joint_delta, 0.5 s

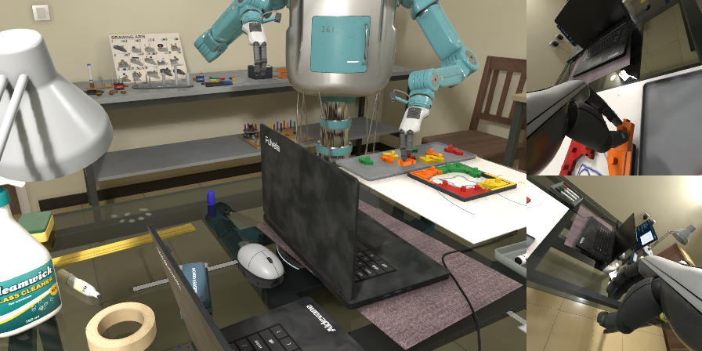R joints 36 46 -24 131 46 -94 33, 439 -230 290, 0 0 -100, 97 26 0, 31, tips 15 24 124, 24 70 125, 6 70 125. L joints 26 35 -40 96 25 -57 24, 496 204 66, 0 0 -100, -96 28 0, 2, tips 15 -33 124, 16 -57 125, 7 -44 71. Torso joints 364. Base. Camera 1711 6 469, -91 -16 -37, -17 99 -1

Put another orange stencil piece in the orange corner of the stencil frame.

R500500500500500500500501t500500500i500500500m500500500 L481354593450201288845498t500498499i500503499m500500501 B500500500
